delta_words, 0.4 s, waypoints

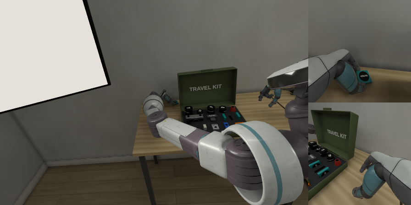R 670 675 987, -42 90 -11, -27 -1 96, 40, tips 22 16 153, 21 99 155, 9 54 93. L 58 783 1301, 70 71 10, 15 0 -99, 28, tips 23 -23 153, 22 -91 155, 8 -54 90. Base. Camera 1601, -7 51 86, 99 14 0

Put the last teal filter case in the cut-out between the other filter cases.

R right 0 tipaway 0 close 1t500500500i500501500m500500499 L up 15 tipaway 0 close 16t500480496i502519496m500500494 B500500500
